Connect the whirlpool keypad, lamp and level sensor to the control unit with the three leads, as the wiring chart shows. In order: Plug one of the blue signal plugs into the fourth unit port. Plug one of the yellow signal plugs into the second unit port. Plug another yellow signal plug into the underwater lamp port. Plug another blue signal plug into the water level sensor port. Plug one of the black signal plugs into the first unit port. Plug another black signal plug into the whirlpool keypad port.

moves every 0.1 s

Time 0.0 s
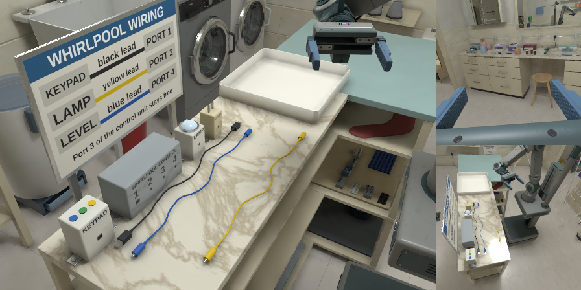C537 R557574404492507401400502508110e631525433

hold
B505500500
B519500500
B535500500
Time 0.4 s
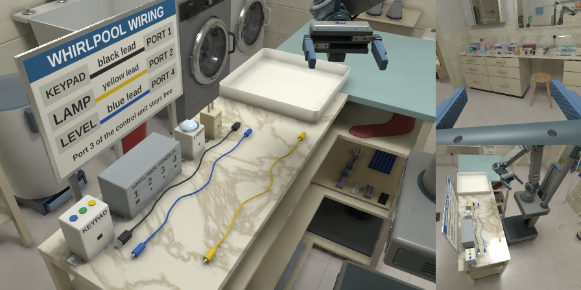C537 R553574406492508401400502508110e628525434

B544500500
B543500500
B532500500
B515500500
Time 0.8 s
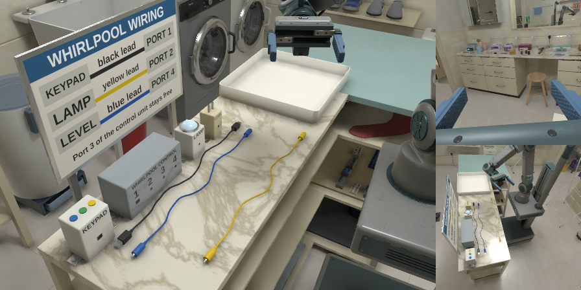C537 R539574413492507401400502508110e613525442

hold
hold
hold
hold
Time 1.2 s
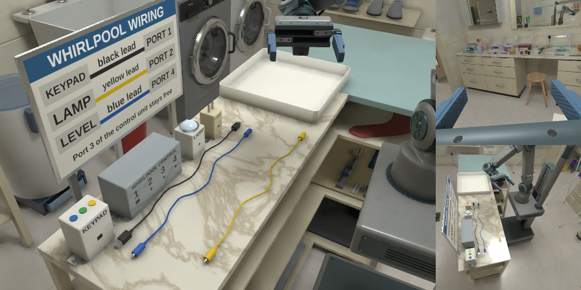C537 R539574413492507401400502508110e613525442

hold
hold
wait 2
R500501500501500501500
R499503499502499502500
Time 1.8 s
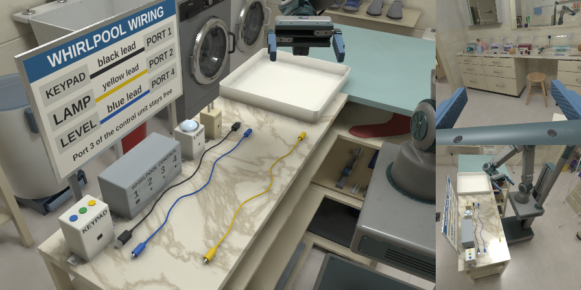C537 R539574413492508401400501508110e613525442

R497506499504498505500
R495510499506496508500
R493513498508495511500e493503510
R490517497510494514500e491503509
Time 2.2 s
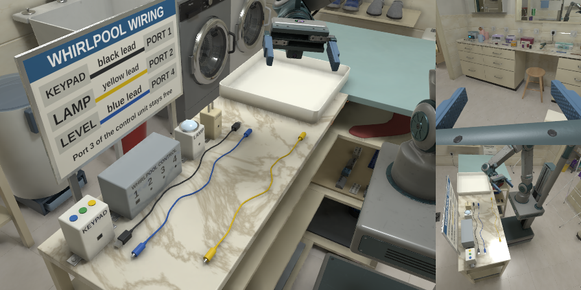C537 R537577413496514401400493503110e611526446

R488521497512492517500e488504511
R485525498513490519500e486506514
R482529499514489522500e483507514
R478532498515487524500e479508513
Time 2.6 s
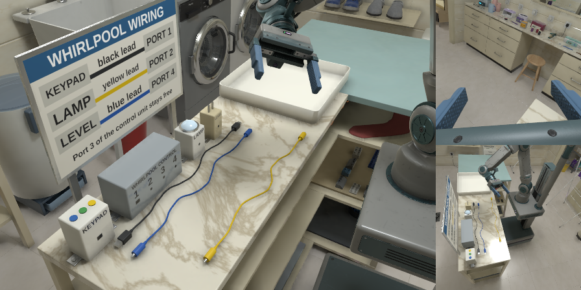C537 R531588412503532405408464485110e605528452

R474535497516485526500e476509512
R470538497517483528500e472510509
R467540496517481530500e469511506
R463541495517479531500e466512503
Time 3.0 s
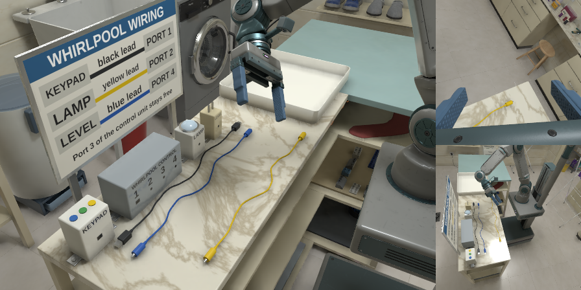C537 R519604410508555417436439454110e593533456

R460543493517477532500e464514500
R458543490517475532500e463515495
R457542487517473531500e462516490
R456540485516472530500e463516486
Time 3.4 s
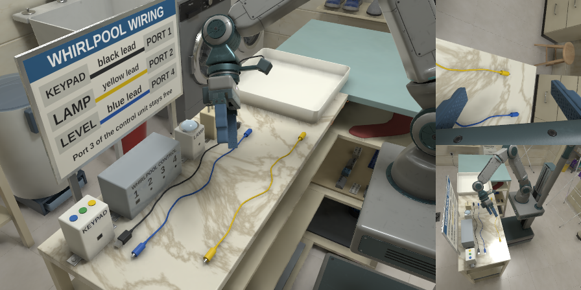C537 R501621406505575435489435425110e577539455

R456537482515472529500e464516483
R458534479515472528500e467516480
R460531477514473526500e470515478
R463528476513474524500e473515477
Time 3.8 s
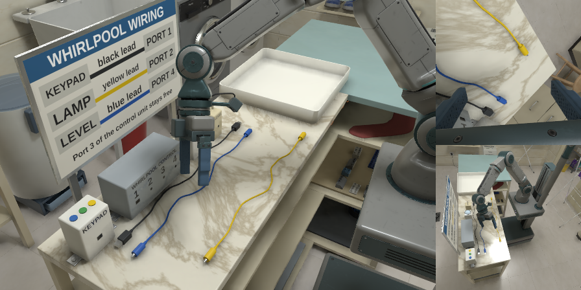C537 R484636397496587452544458421110e562547447

R467524475512475522500e477514477
R472520476511477519500e481512477
R476516477509480517500e485510479
R481513480507484514500e488509482
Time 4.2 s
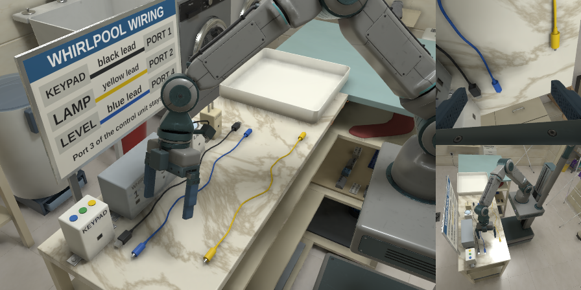C537 R471645387485591462577487438110e554552438

R486510484506488511500e492507486
R490506489504491507500e494505490
R495503493502495504500
hold
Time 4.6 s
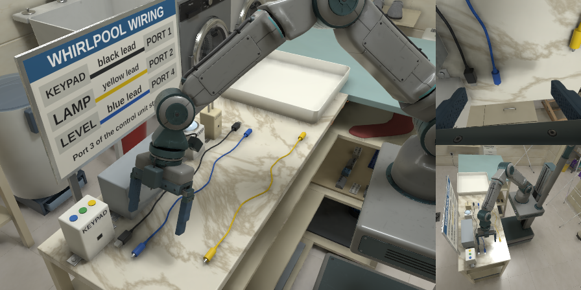C537 R467648381480591465586499449110e551555434

R500500500
R500500501500500500500
hold
R499501500500500500460
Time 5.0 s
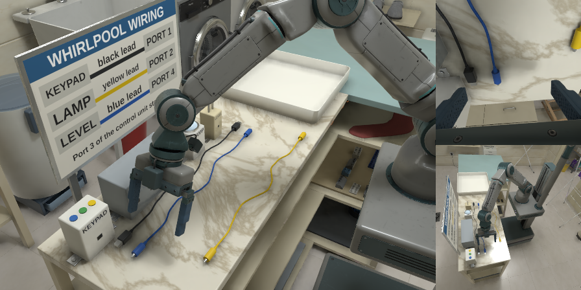C537 R467648381479591465586500449110e551555433

R493508497500500500460
R486516495500500500460
R482523493500500500460
R482524492500500500464
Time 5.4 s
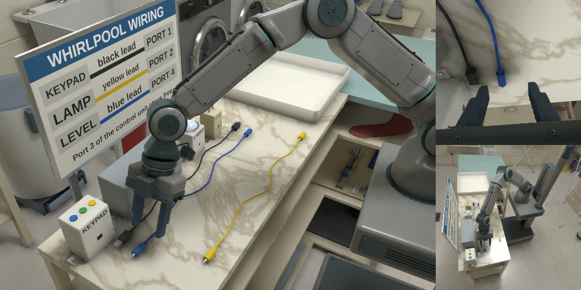C537 R462654380480592465586500449036e546561432

R486523494
R490521496
R495516497
R498512498500500501500
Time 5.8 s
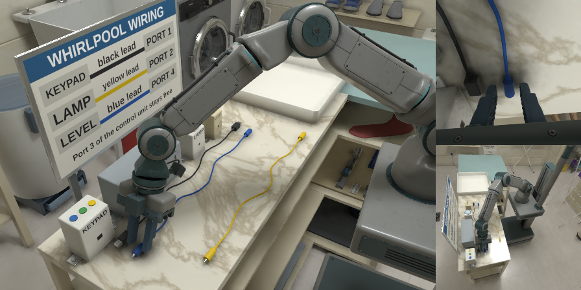C537 R457663377480592465586499449029e540568430

R499506499
R500502500
hold
R501500500500500500471
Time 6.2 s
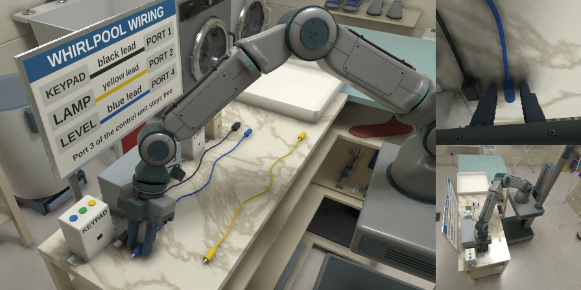C537 R457665377479591465586500449029e540569429

hold
R500499500
hold
hold
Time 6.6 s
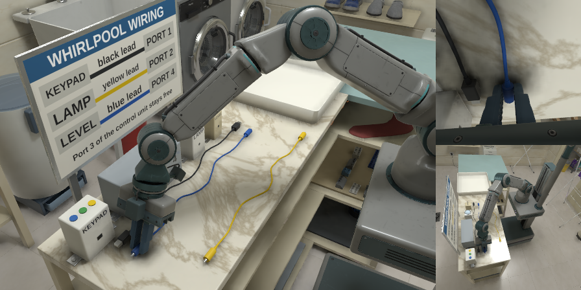C537 R457665377479591465586500449014e540569429

R500500500
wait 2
R500486500500502500500
R500473501500505500500
R503469504500511500500
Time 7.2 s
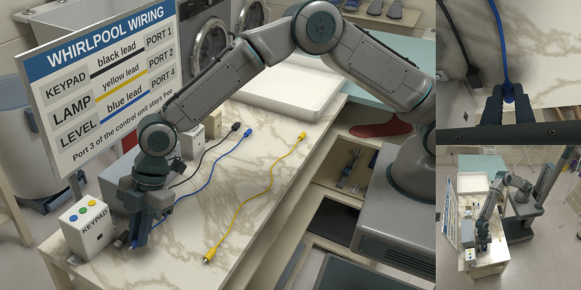C537 R457657377477591466583500445014e542566429

R505475508500516500500
R507480513500518500500
R510484518501519500500
R513489520500519500500
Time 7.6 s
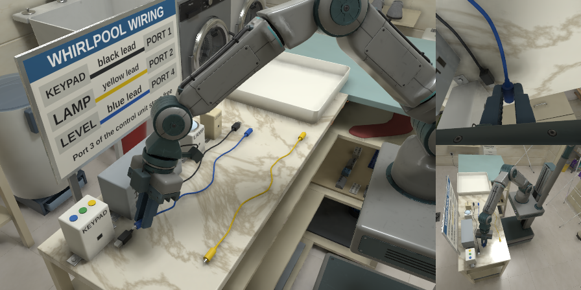C537 R461650383469591473566500425014e550555426

R515494521500519500500
R515497523500519500500
R515499522501518500500
R516500522501518500500
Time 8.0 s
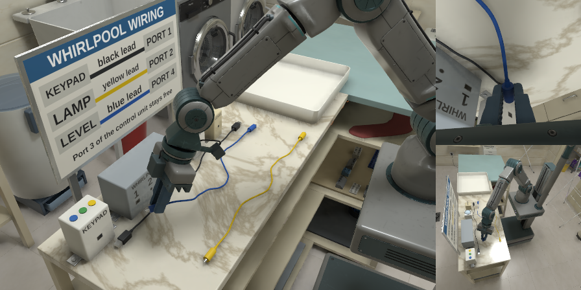C537 R467649392463591483543500410014e558547423

R516500522500519500500
R516499523500519500500
R516499522500519500500
R516500522501519500500
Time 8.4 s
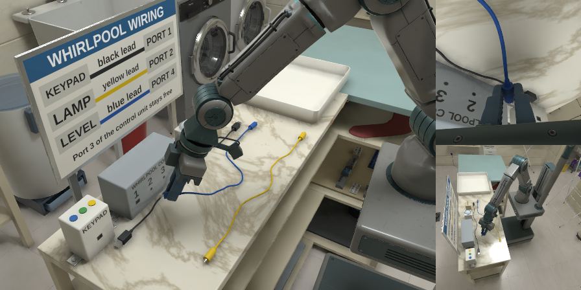C537 R473649402460591493517500401014e565542419

R516500523501519500500
R516499523500519500500
R516499523500519500500
R516500523500518500500
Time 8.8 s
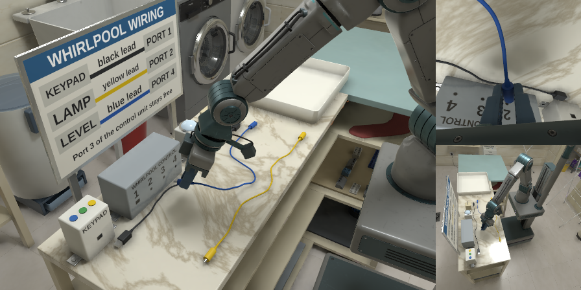C537 R479649410459591503493500400014e570538413

R516501522501518500500
R514502524501519500500
R511504524500519500500
R506509524500519500500
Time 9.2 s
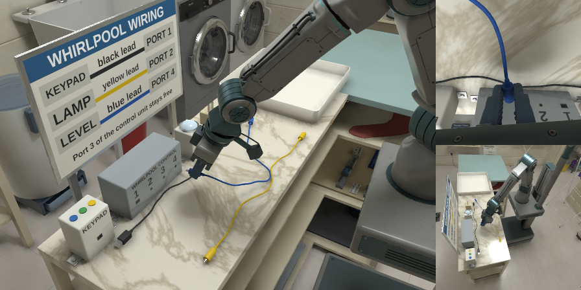C537 R485650421462591515463500407014e573538408

R499513522500518500500
R492516517501513499500
R488516513501506500500
R491510508500502500500
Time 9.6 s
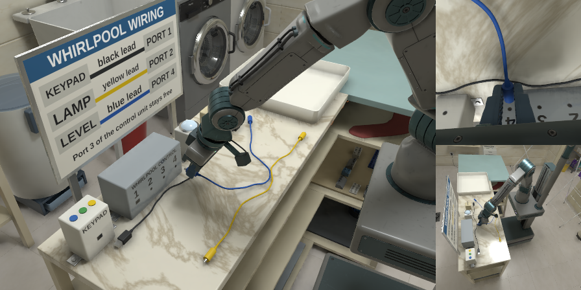C537 R482657428465591521449501414014e567543405

hold
R500500500
hold
hold
hold
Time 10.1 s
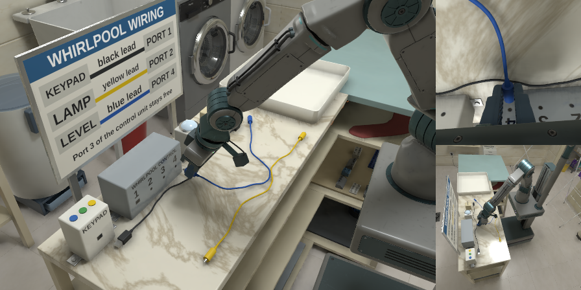C537 R482657428465591521449500414014e565544405

R497501503
R494501505
R492501506
R492501506
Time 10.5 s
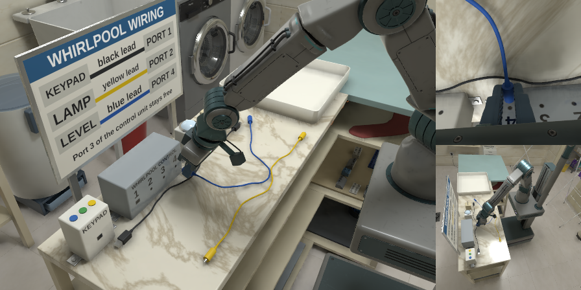C537 R479657430465592521449500414014e564544406

R492500506
R492500505
R493500505
R493500504
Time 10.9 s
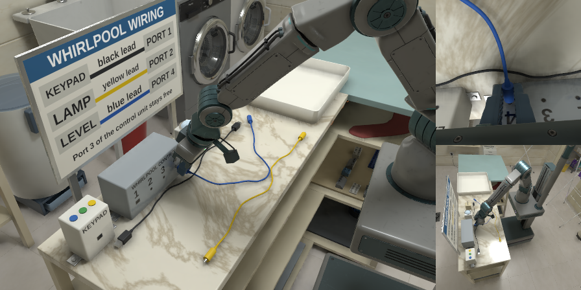C537 R476657432465592521449500414014e562546408

R491500505
R490500506
R489501507
R488501507
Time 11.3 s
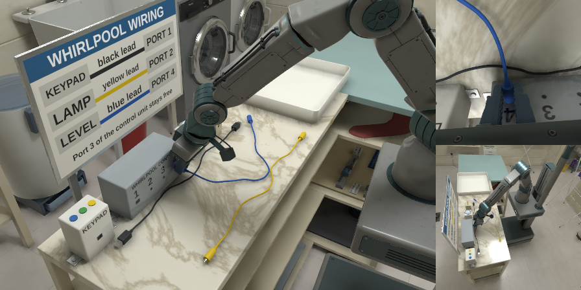C537 R475657433467592520449501414014e560547409

hold
hold
R497500502
R502500499
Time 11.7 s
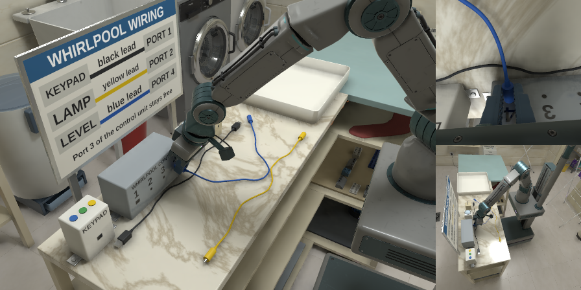C537 R475657433467592520449501414014e560547409

R503500499
R502500499
R502499499500500500500
hold
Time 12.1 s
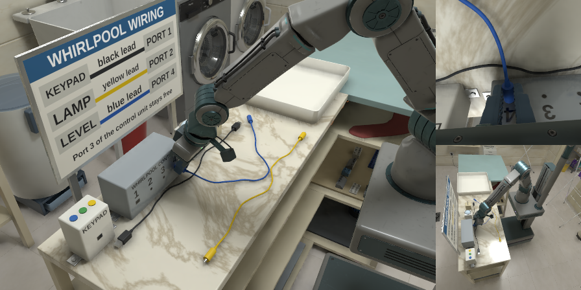C537 R475657433465591521449500414014e561546408

R502499499500500500517
hold
hold
hold
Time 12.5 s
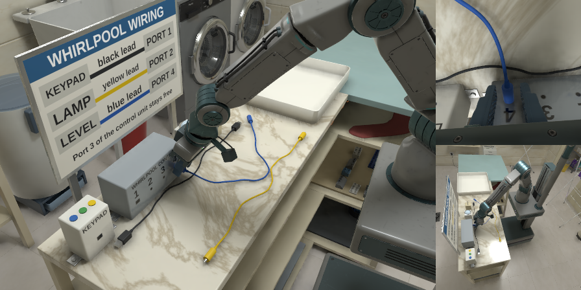C537 R475657432465591521449500414031e561546408

R501498500
R506487496500499500500
R511476491500497500500
R512475486500490500500
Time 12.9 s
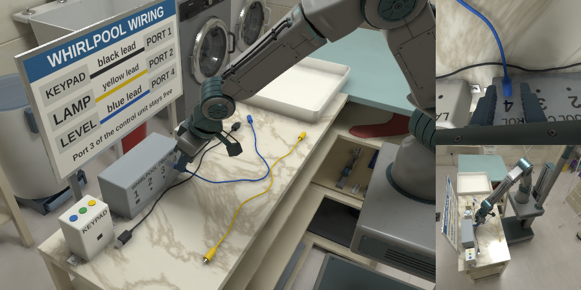C537 R478651430464591519453500412031e565543408

R509482483500484500500
R508490481500481500500
R508493478500480500500
R508496477500480500500
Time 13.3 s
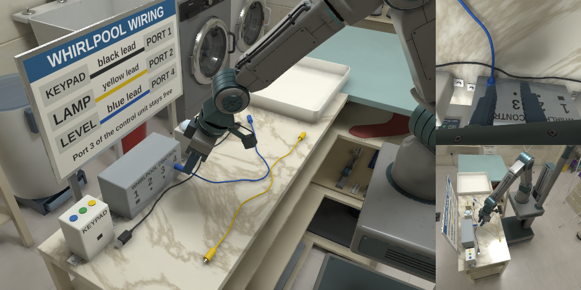C537 R482646421460591509478500402031e572537413

R507498477499481500503
R507499476499481500500
R507499475500480500500
R508500475500480500500
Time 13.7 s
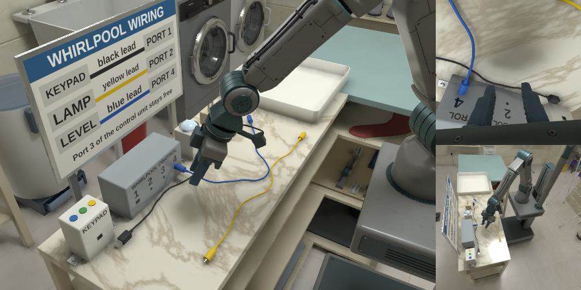C537 R485646411459591498507500400034e575535419

R507501475499481500505
R507501476499481500500
R508500476500480500503
R508501476500480500500
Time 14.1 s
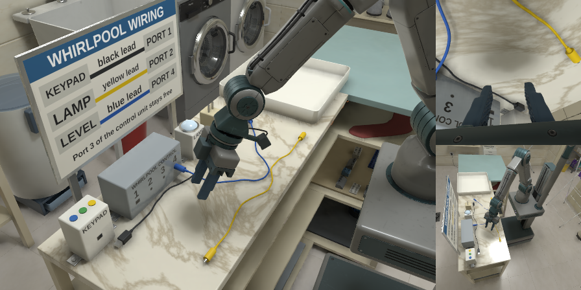C537 R488646401461591486534500406042e575535424

R508502475499480500503
R508504476499481500500
R508505477500481500503
R508506477500480500500
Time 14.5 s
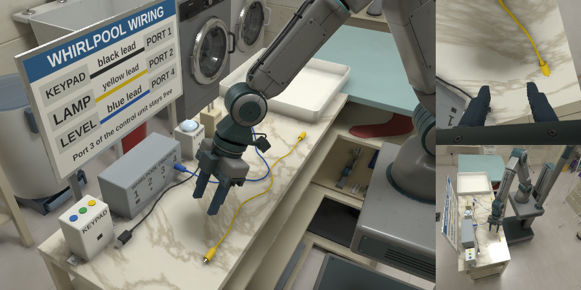C537 R491647392465591477556500417048e573536429

R508508477500480500500
R508510478500480500500
R508511479499481500500
R508512480499483500500
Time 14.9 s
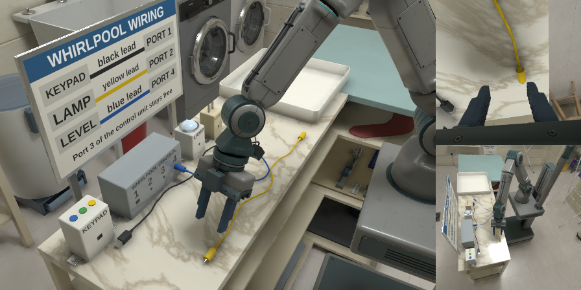C537 R495652382474591467579500439048e568540433

R507513482500487500503
R505509487500492500500
hold
hold
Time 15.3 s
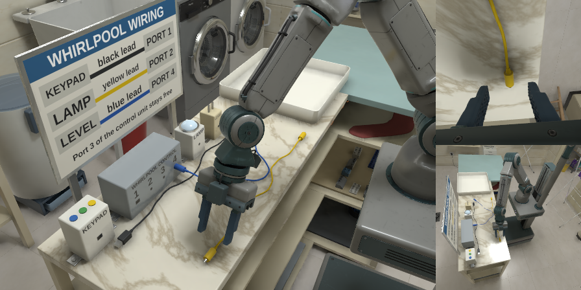C537 R497655378477591465585501447051e564542434

R500499500
hold
hold
hold
R498508496500500500478
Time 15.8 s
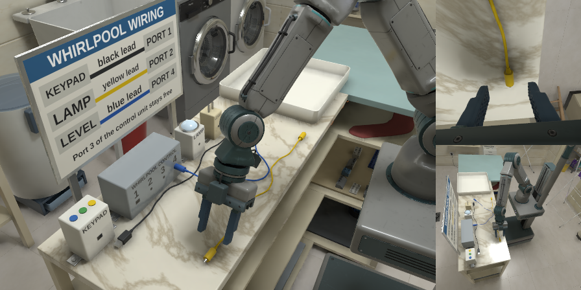C537 R497655378477591464585500447051e564542434

R496516492
R495520492
R496517495500501500500
R498514497
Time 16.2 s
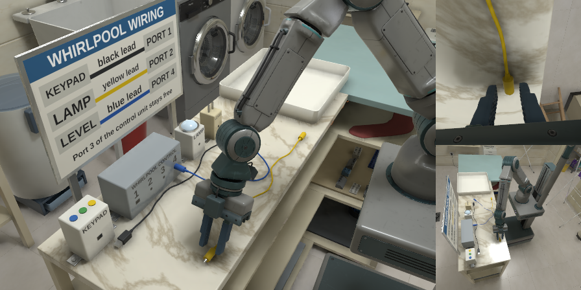C537 R495662375477591464585500447029e559546432

R499511498
R500506499
hold
hold
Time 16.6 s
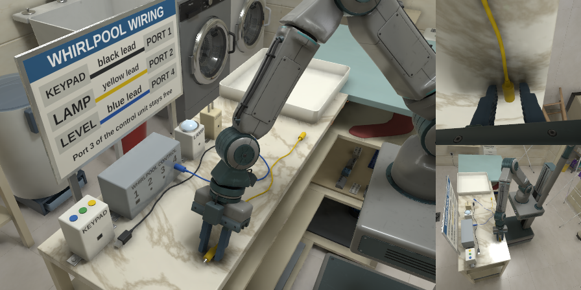C537 R495665374477591465584500446029e557548431

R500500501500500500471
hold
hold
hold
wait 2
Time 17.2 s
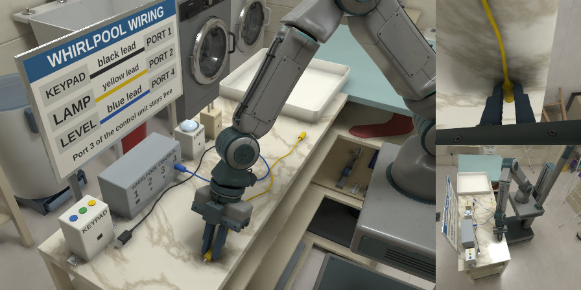C537 R495665374477591465584500446014e557548431

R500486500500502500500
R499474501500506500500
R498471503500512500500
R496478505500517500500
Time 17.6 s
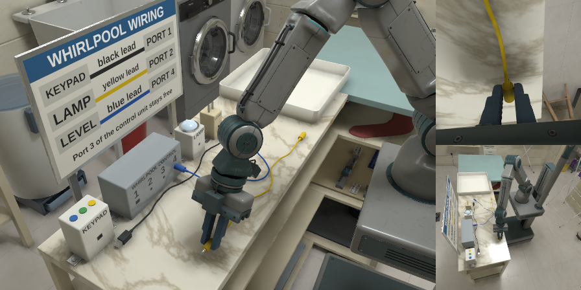C537 R494658375475591466581500442014e563543429

R493483508500519500500
R491485511501520500500
R490488515501520500500
R489491516500520500500
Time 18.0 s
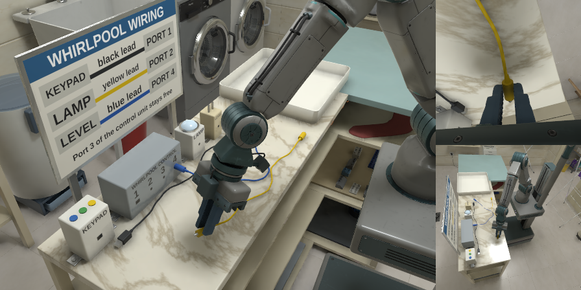C537 R491650379466591476559500419014e570538421

R488495517500520500500
R488497518500520501500
R488498518501520501500
R489499519501521500500
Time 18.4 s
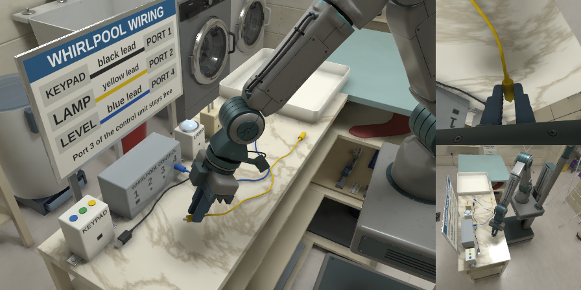C537 R486649386461591484537500407014e572537415

R488500518500520500500
R488500518500520500500
R489500519501520500500
R489501518501520501500
